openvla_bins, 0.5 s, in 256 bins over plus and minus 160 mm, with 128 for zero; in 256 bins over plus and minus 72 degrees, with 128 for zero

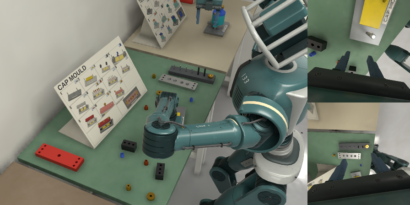R 243 -370 1509, 0 74 68, 99 11 -11, 70. L 47 147 1286, -1 73 68, 99 11 -10, 50. Base. Camera 1046, 1 -74 -68

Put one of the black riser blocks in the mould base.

128 128 128 128 128 128 161 111 181 72 128 127 127 115 128 128 128
